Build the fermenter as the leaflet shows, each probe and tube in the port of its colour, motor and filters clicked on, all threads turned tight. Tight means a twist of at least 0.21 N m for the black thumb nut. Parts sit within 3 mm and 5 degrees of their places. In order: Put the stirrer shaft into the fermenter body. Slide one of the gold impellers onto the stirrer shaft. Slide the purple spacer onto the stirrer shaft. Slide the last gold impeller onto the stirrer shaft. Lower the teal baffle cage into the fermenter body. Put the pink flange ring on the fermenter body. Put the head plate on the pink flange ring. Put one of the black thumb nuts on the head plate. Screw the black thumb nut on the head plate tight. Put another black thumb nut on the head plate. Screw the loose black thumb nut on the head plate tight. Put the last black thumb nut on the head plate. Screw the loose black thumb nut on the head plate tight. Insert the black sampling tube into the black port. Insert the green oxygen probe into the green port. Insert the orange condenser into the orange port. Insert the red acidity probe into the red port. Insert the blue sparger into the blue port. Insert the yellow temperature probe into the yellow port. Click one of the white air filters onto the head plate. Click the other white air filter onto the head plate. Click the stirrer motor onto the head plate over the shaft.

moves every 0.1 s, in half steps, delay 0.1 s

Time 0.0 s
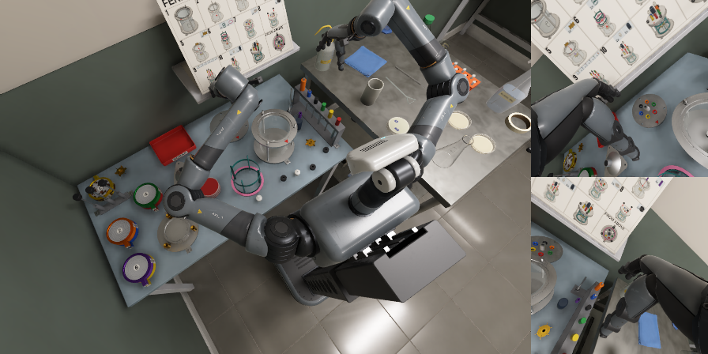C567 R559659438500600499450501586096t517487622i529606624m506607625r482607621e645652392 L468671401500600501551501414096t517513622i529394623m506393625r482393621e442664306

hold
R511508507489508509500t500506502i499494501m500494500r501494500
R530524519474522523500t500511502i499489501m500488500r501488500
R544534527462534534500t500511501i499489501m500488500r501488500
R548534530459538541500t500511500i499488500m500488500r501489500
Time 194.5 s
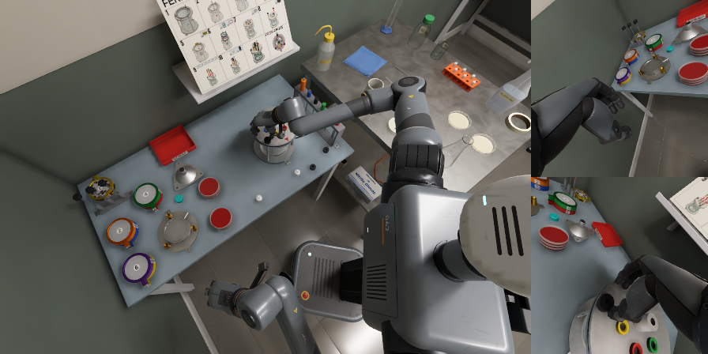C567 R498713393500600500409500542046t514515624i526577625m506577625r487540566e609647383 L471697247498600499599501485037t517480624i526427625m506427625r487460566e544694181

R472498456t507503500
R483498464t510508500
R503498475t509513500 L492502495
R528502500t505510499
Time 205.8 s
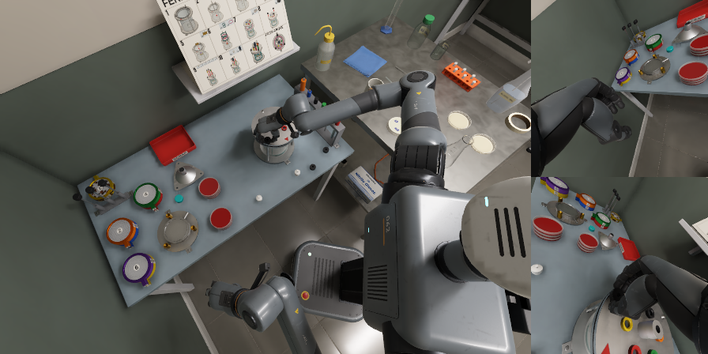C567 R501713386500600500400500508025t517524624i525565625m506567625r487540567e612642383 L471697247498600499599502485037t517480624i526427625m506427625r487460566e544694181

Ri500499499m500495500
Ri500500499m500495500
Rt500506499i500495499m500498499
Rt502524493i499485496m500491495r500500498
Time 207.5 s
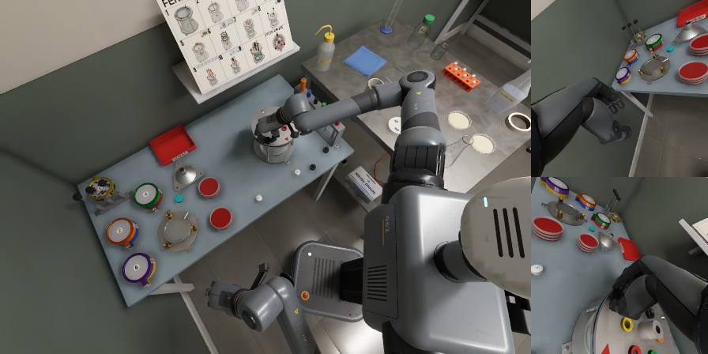C567 R501713386500600500400500508018t517526623i525561625m506561624r487541557e613642383 L471697247498600499599502485037t517480624i526427625m506427625r487460566e544694181

Rt507545477i498472487m500478488r500501499
R501500502500506500500
R499500503500520500500
R499500503500532500500
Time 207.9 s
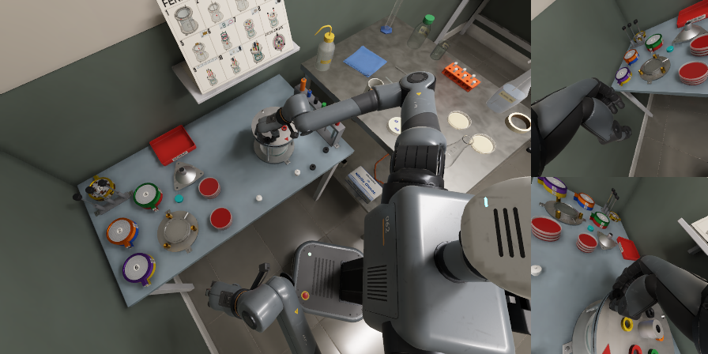C567 R501713386500600500401500512018t517527623i525561625m506561624r486543556e613642383 L471697247498600499599502485037t517480624i526427625m506427625r487460566e544694181

R498498504500538500500t506541481i498475489m500481490
R499498505500538500500t505537484i498477490m500483491
R500498504500536500500t506542480i498475488m500481490
R500498504500536500500t507546476i498472486m500479488
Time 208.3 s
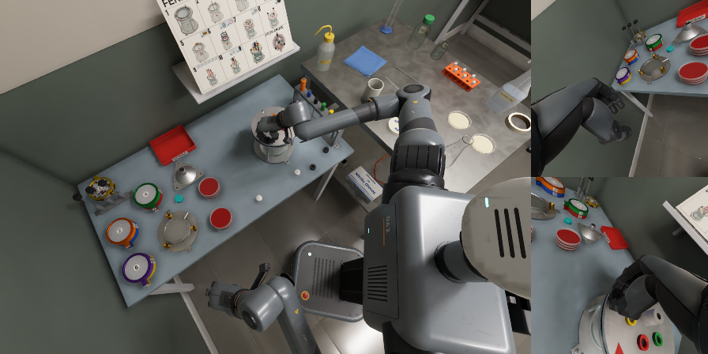C567 R501713387500600500407500535018t517526623i525561625m506560624r486543556e614651380 L471697247498600499599502485037t517480624i526427625m506427625r487460566e544694181

R500498504500536500500e489526493
R500498504502536499500i498473487
R500498504502538499500
R500498504500538500500
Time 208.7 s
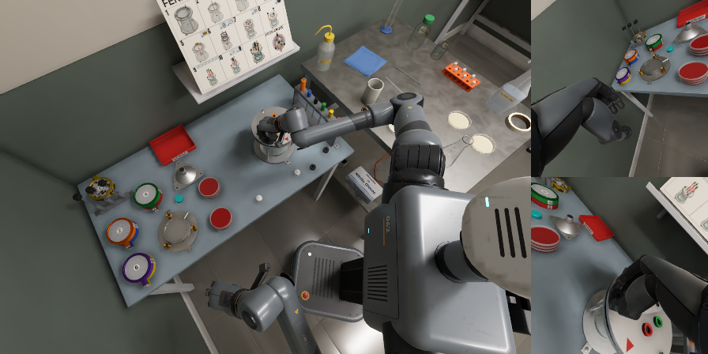C567 R501713387500600500422500562018t517526623i525561625m506560624r486543556e612658378 L471697247498600499599502485037t517480624i526427625m506427625r487460566e544694181

R502498503500536500500
R502498503500530500500
R502498503500516500500
hold
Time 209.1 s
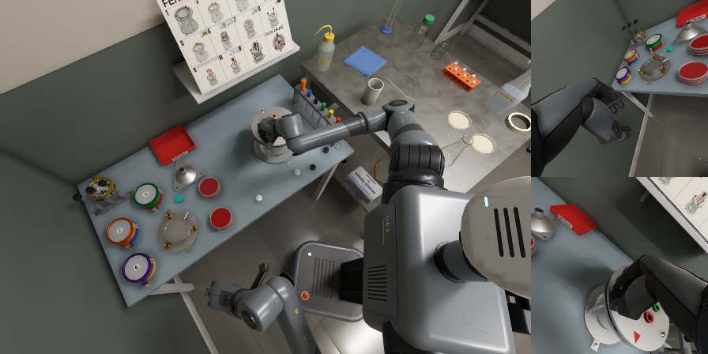C567 R501713387499600500439500579018t516526623i525561625m506560624r486543556e608664377 L471697247498600499599502485037t517480624i526427625m506427625r487460566e544694181

hold
R502498503502516499500
R502500503502532499500e474516499
R502500503499536498500
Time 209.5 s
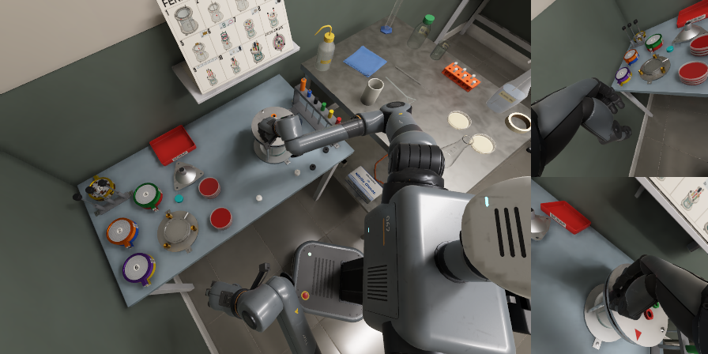C567 R501713387499600500443499582018t517526623i525561625m506560624r486543556e606665376 L471697247498600499599502485037t517480624i526427625m506427625r487460566e544694181

R502498503499536498500
R502500503500536500500
R502500503500534500500
R501500502499522498500
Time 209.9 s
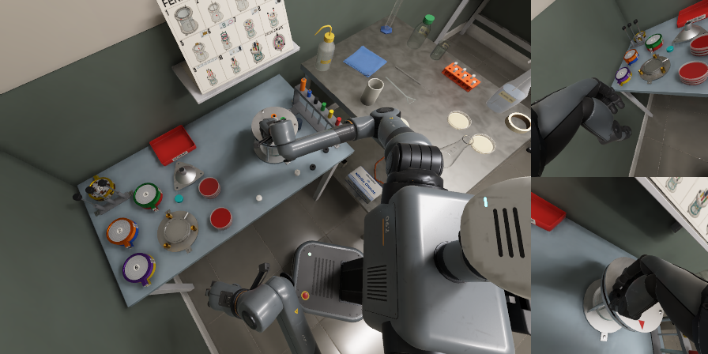C567 R501713387499600500471499596018t516526623i525561625m506560624r486543556e600670375 L471697247498600499599502485037t517480624i526427625m506427625r487460566e544694181

hold
hold
R504498502500500500500
hold
hold
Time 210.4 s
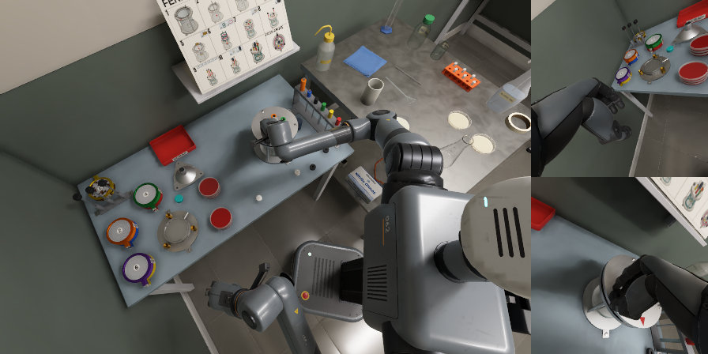C567 R501713387500600500477500597018t516526623i525561625m506560624r486543556e597672374 L471697247498600499599502485037t517480624i526427625m506427625r487460566e544694181

R504500502500516500500
R504500502500532500500
R504500502499538498500
R504500502499536498500e465516488
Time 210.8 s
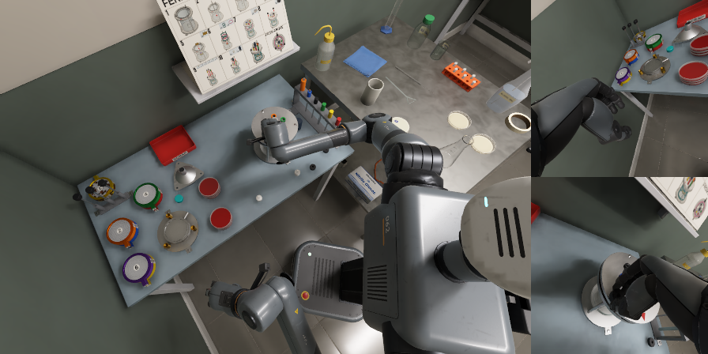C567 R501713387499600500492500600018t515526623i525560625m506561624r486543556e594675373 L471697247498600499599502485037t517480624i526427625m506427625r487460566e544694181

R504500502499538498500
R505500501500536500500
R504500500500522500500
Rt513546476
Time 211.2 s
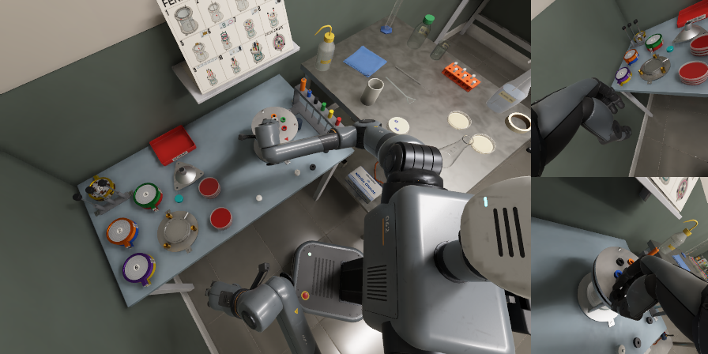C567 R501713387499600500517500599018t512526623i525560625m506561624r486543556e587679370 L471697247498600499599502485037t517480624i526427625m506427625r487460566e544694181

R504500500499502498500
hold
Rt510537485i498479491m500483492
R502500499500498500500t503513497i499493498m500494498
R499500498500494500500t500499500i500501500m500501500
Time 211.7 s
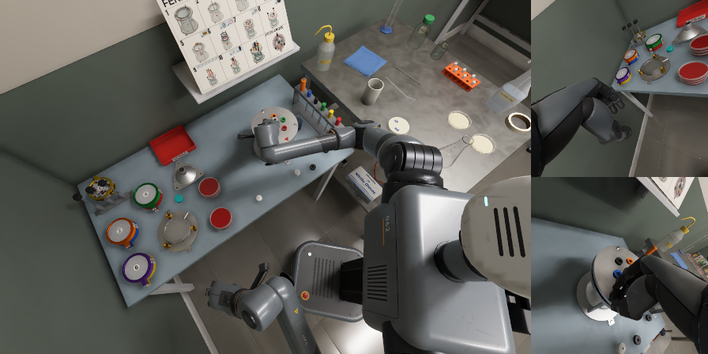C567 R501713387500600500519500598018t513526623i525561625m506561624r486543556e586679369 L471697247498600499599502485037t517480624i526427625m506427625r487460566e544694181

R499498498499494498500i500501500m500501500
R499498498499494498500t500499500i500502500m500501500
R499492498t500499499i500502499m500502499
R501482497t501496499i501506499m500505499r500499502
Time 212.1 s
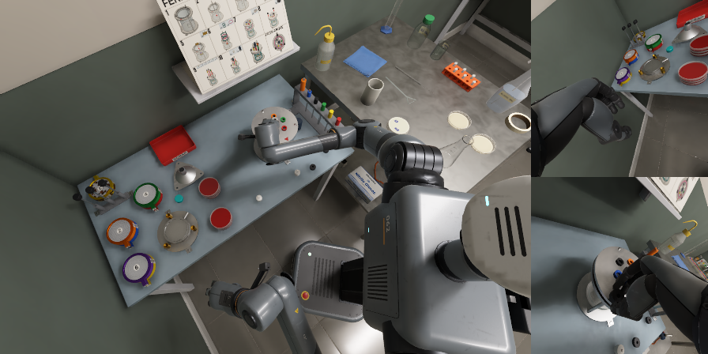C567 R501713387500600500515500599023t513523623i525563625m506563625r486543556e587679370 L471697247498600499599502485037t517480624i526427625m506427625r487460566e544694181

R500474500t503493500i501512499m500511499r500499505
R500474500500492500500t503496501i501509500r500498507
R500482500500454500500t503499501m500505501r500498506e543468525
R500490500500414500500t501502500r500499505e584446536
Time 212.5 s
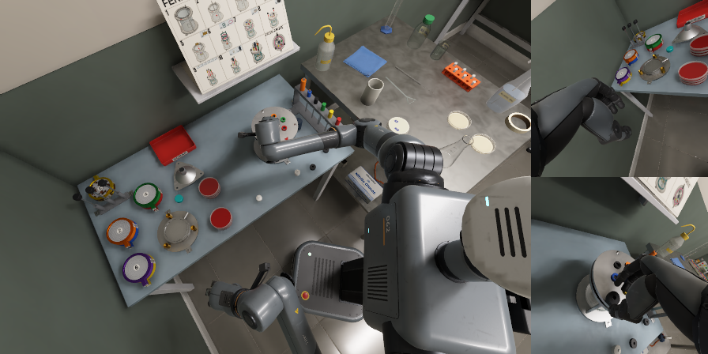C567 R501708387500600500512500599038t515518623i526573624m506572624r487541561e587678370 L471697247498600499599502485037t517480624i526427625m506427625r487460566e544694181

R503496498500398500500t501502500i500499500r500500504e600436531
R503498498501394502500
R501498497501392502500
R501500497500392500500
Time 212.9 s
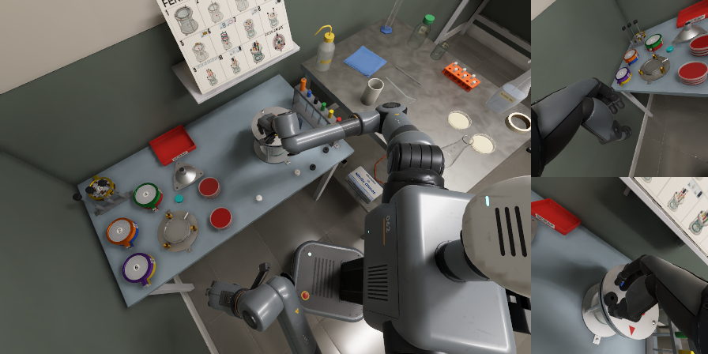C567 R501707387501600500453500588037t516520623i526573625m506573625r487540566e605665377 L472696247498600499599502485037t517480624i526427625m506427625r487460566e544694181

R501500497500394500500
R500500500501400502500
R499498503499436503500
R499500503
